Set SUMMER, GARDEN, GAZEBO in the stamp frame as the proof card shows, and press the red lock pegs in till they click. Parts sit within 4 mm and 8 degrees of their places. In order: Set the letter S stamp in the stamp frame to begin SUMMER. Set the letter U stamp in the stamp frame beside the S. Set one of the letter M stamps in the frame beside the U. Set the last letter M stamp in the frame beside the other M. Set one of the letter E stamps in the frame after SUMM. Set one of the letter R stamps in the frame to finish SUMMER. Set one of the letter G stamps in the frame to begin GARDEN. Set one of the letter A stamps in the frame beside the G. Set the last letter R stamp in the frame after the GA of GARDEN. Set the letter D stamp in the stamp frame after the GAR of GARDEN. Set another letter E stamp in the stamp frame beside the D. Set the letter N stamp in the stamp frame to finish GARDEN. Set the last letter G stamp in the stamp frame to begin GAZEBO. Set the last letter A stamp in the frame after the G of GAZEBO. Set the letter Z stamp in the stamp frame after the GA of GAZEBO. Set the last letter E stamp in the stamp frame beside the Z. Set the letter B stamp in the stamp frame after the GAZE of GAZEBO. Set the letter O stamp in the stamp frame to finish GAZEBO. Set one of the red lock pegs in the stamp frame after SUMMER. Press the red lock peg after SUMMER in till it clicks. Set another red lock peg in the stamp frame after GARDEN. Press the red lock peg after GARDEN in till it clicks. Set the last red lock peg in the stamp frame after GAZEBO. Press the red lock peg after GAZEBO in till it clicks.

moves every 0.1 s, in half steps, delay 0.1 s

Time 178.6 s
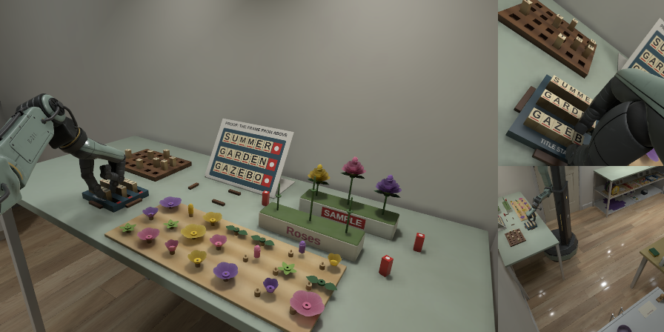C522 R410599447500600501561499579006t519538648i521573650m508554576r487552568e413551336

R501470503
R506468520502502501500t500500501i500502500m500498504r500498505
R513468543m500497506r500497508
R520474567501502498500m500499508r500497508
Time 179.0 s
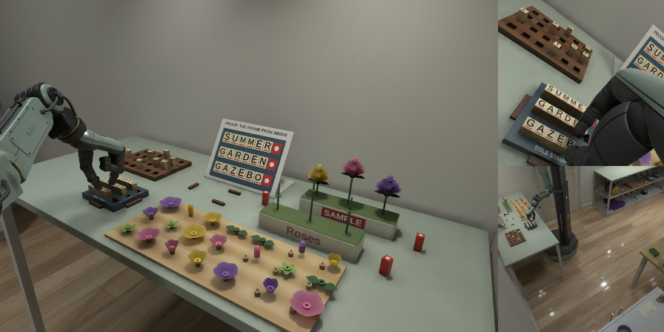C522 R411592450499600502561499579008t520537649i521575649m508552579r487551571e411552341

R526482587503502497500r500499506
R531488600503502497500m500500503r500500504
R535492606503502497500m499500503
R536494609
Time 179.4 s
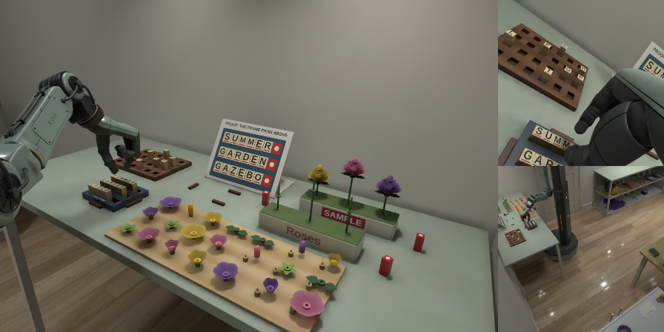C522 R416589467500600504562497578008t520536649i521576650m508552585r487549578e407555356

R536498607503500497500m500500503
R533502599503498497500m500501502
R530504589m500501502
R525508574500498500500
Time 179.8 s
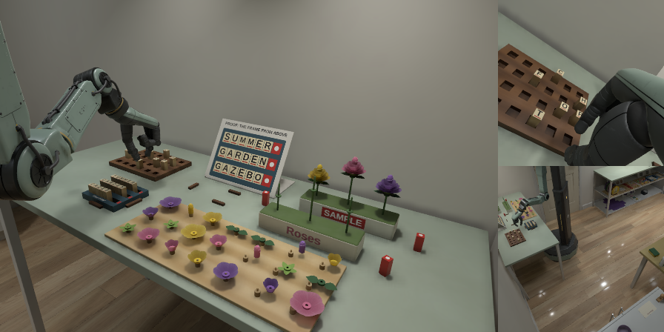C522 R424588490502600505562495578008t520537649i521576650m508552588r487549579e407555378

R520514558498496499500
R514520542498496499500
R508520526498496499500r500499501
R503512512
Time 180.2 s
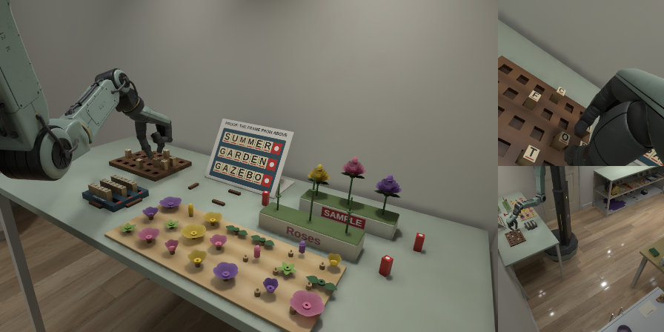C522 R429592505502600502560497580009t520537649i521576650m508552589r487549579e408552392

R501504503500500500500
hold
hold
R497508501500498500500
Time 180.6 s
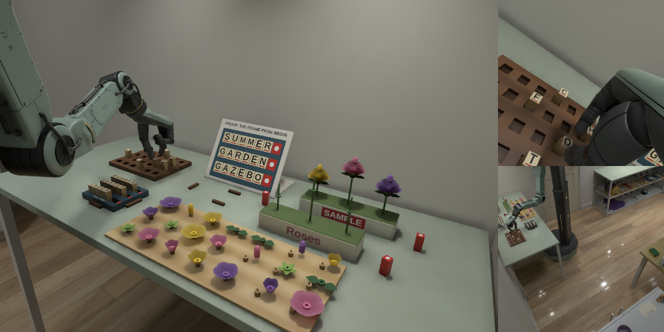C522 R429593506502600502559497580009t520537649i521576650m508552589r487548580e408552393

R495516502500494500500
R495522502
R496524500
R497520501
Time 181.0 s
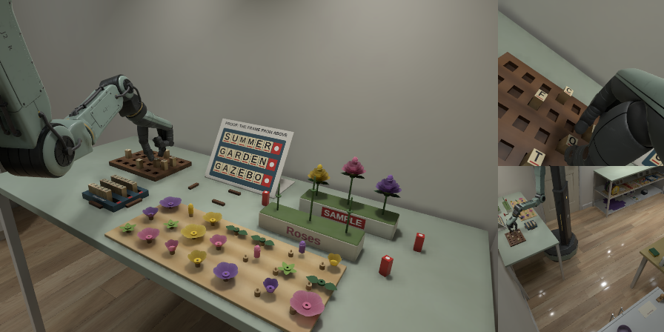C522 R428596506502600502557498582009t520537649i521576650m508552589r487548580e408552392

R499512502
R500506500
hold
hold
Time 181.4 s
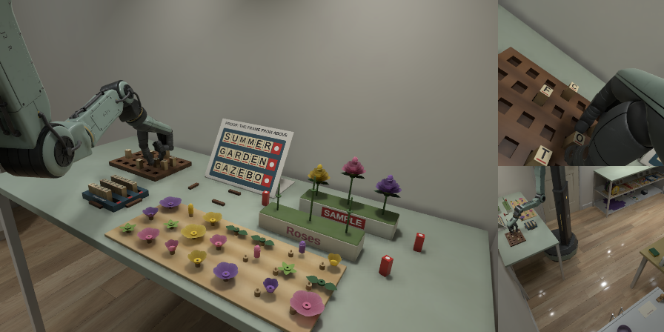C522 R428599506502600502557497582009t520537649i521576650m508552589r487548580e408552392

hold
Rt500505500i500499501
Rt500507500i500497501
Ri500496500
Rt499504500i500494500
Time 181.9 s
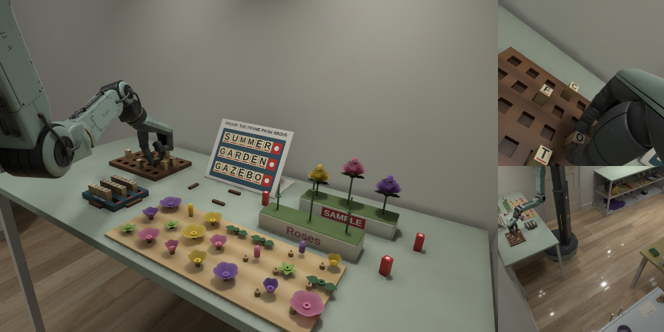C522 R428599506502600502557497582003t520541649i521575651m508552589r487548580e408552392

Rt500504499i500495499
Rt501510496i502491497m500500497r500501497
Rt502516494i502486495m500500496r500500496
hold
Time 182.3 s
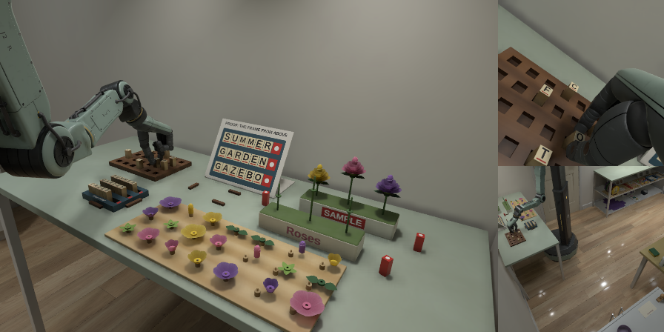C522 R428599506502600502557497582001t519542649i521573651m508552589r487548579e408552392

R500498500i502486495m500500496r500500496
R500492500m500500496
R500484500m500500496r500500497
R500478500m500500496r500501497
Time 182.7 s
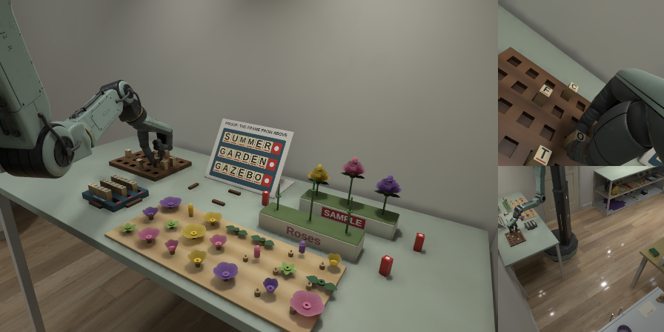C522 R428598506502600502557497582000t520543648i521572650m508553582r487549574e408552392

R500470500
R500462500m500500497r500501497
R500464500m500500497r500501497
R500472500
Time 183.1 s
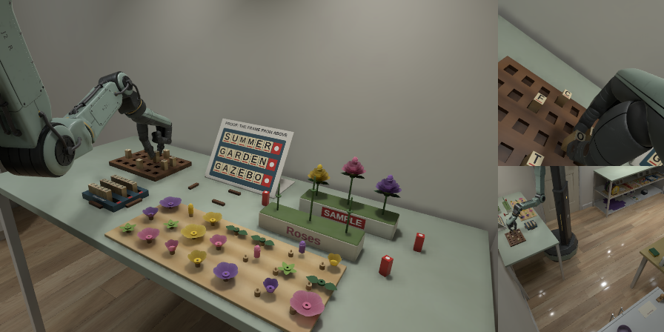C522 R428591506502600502557497582000t520543648i521572650m508553578r487550570e408552393

R500484500m500501498r500501498
hold
hold
hold
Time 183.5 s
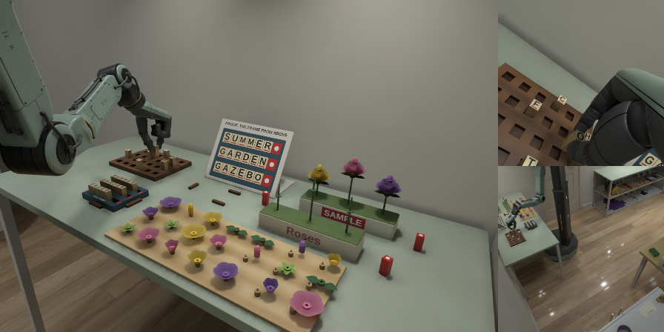C522 R428588506502600502557497582001t520543648i521572650m508554576r487551568e408552394

R498490486504502500500
R495480469507502499500
R489478447505502498500
R484482429503502497500
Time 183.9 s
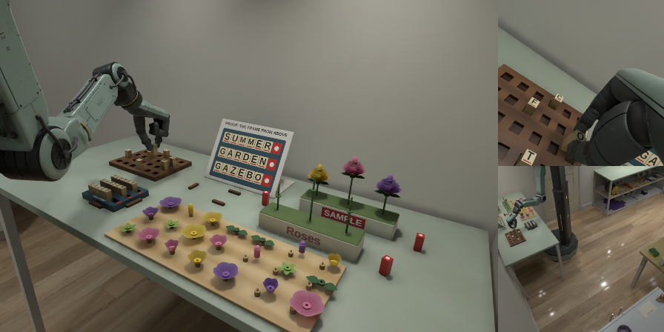C522 R427585502502600505558494581001t520543648i521573650m508554576r487551568e408553390

R481488412
R481492399501502498500
R480496391
R481500390
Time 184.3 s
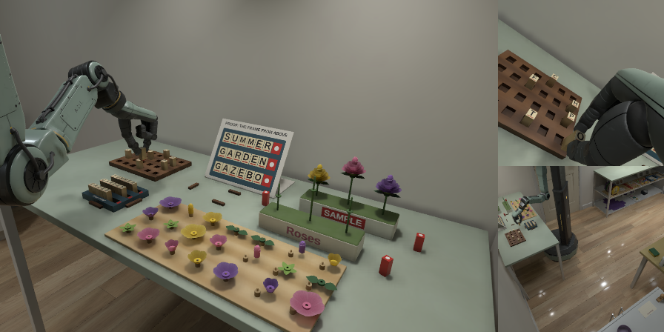C522 R423582482504600508559491580001t520543648i521573650m508554576r487551568e407556372

R481506390496500500500
R479510393495498502500
R480518405495498502500
R483526417493498501500
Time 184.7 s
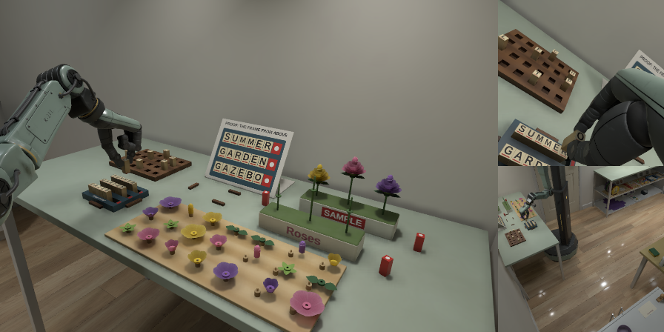C522 R418584456504600506559493581001t520543648i521573650m508554576r487551568e408553343

R486534436493498501500
R487538457495498502500
R489538475497498503500
R493532490498500504500
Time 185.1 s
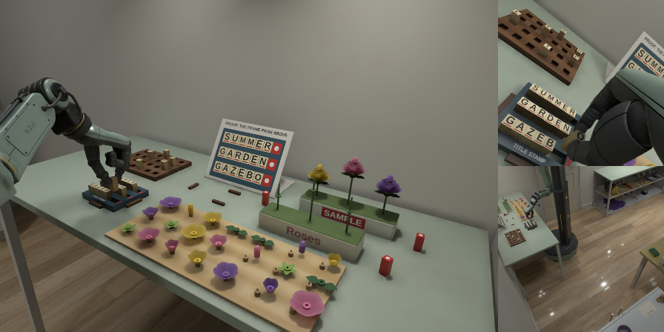C522 R416592445503600502557497582001t520543648i521573650m508554576r487551568e411550332

R497518497
hold
hold
hold
R497502503503502499500
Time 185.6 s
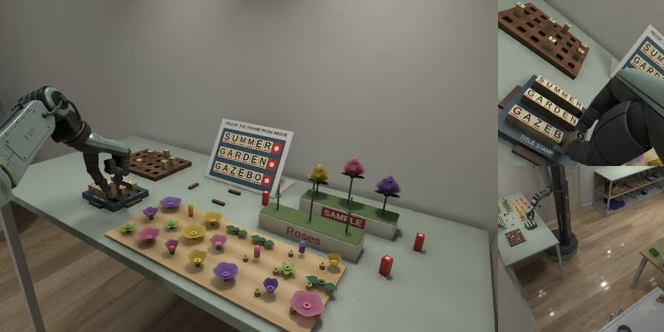C522 R415594444502600502558497582001t520543648i521573650m508554576r487551568e411549331

R492506503505502498500
R490508502505502498500
R493508501
R497510501
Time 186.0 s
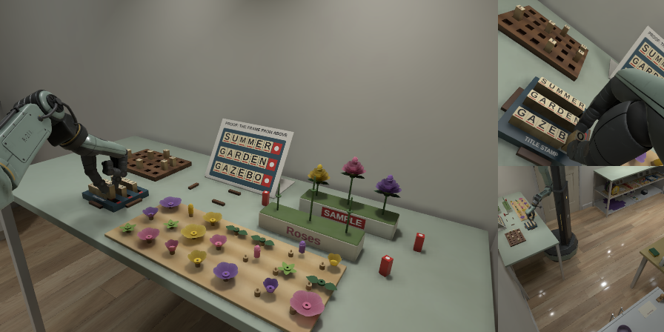C522 R414596445503600505559494580001t520543648i521573650m508554576r487551568e413549331

R500510500
R500510500
R500512500
R500512500
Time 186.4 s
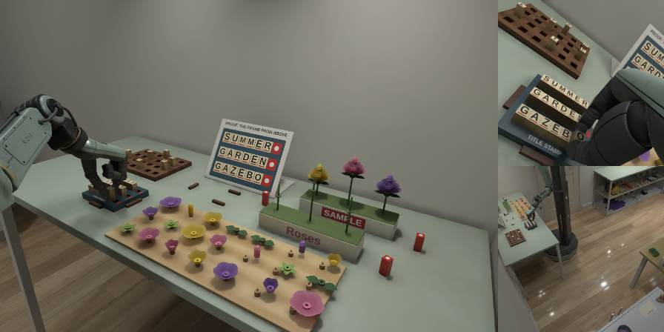C522 R414598445503600505559494581001t520543648i521573650m508554576r487551568e413549331

R500512500
R500510500
R500508500
R500506500
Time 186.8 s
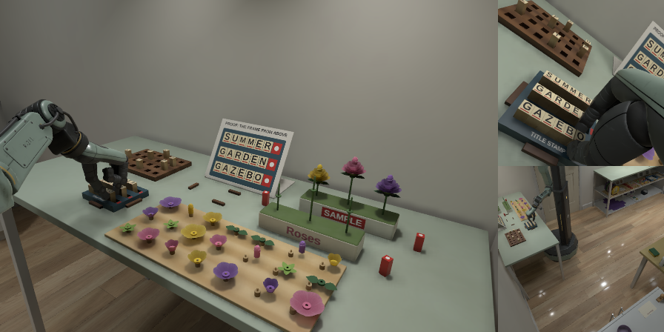C522 R414600445503600505559494581001t520543648i521573650m508554576r487551568e413549331

hold
hold
R498502499t501509497i501491497r500501500
R499500497t500502499i500498499r500501500
R499500497t500499500i500501500r500499500
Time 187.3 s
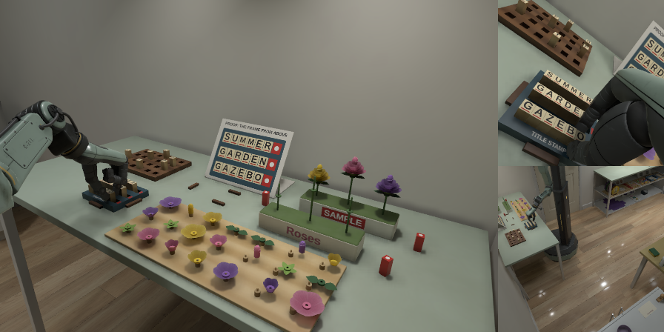C522 R413600445503600505559494581001t519543648i521573650m508554576r487551567e413549330

R499500497r500499500
R499498497t500499500
R501496498t500499500i500500499
R500490500t500497500i499502500
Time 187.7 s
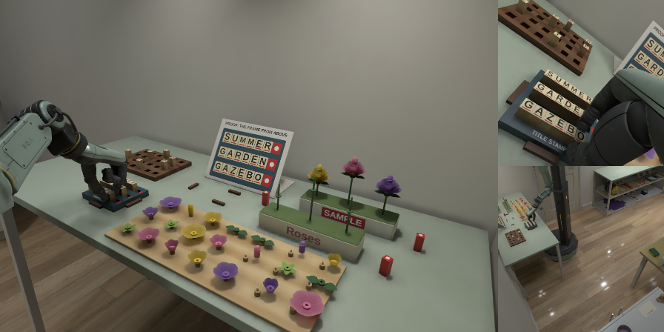C522 R413600445503600505559494581004t519542648i521575650m508554576r487551568e413549330

R500482500
R500474500
R502470501500502500500t500497500m500500502r500499504
R519472502500516504500i500499500m500499508r500499506
